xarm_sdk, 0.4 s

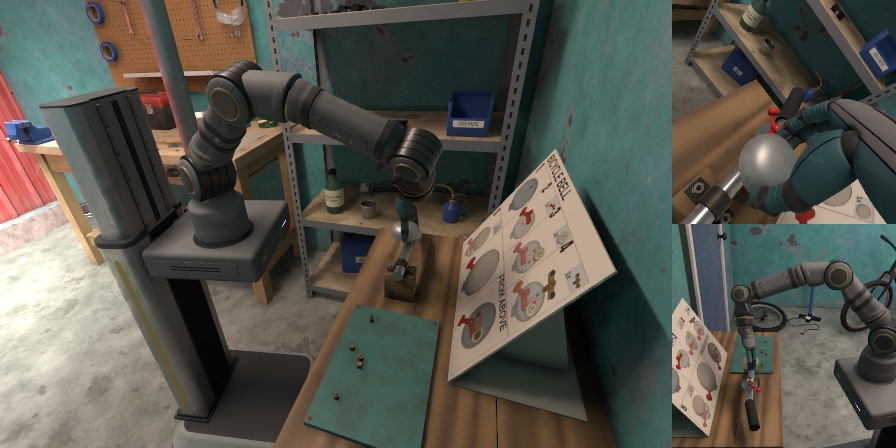R 505 -69 141, 0 -1 -100, 6 100 -1, 49, tips 12 8 104, 20 70 105, 5 70 105. Base. Camera 479 -676 506, -16 85 -50, 99 15 -7
arm.set_servo_cartesian([505.0, -68.9, 141.3, -179.3, 0.1, 176.6])
arm.set_gripper_position(521)
arm.move_thumb(12.4, 7.8, 104.3)
arm.move_index(20.1, 69.9, 105.2)
arm.move_middle(5.1, 69.7, 104.9)
base.move(0.0, 0.0, 0.0)

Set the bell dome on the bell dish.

arm.set_servo_cartesian([518.9, -9.1, 141.9, -179.6, 0.1, 185.2])
arm.set_gripper_position(364)
arm.move_thumb(13.5, 27.9, 101.5)
arm.move_index(19.0, 60.1, 104.2)
arm.move_middle(5.1, 59.1, 102.9)
base.move(0.3, 0.2, 0.0)
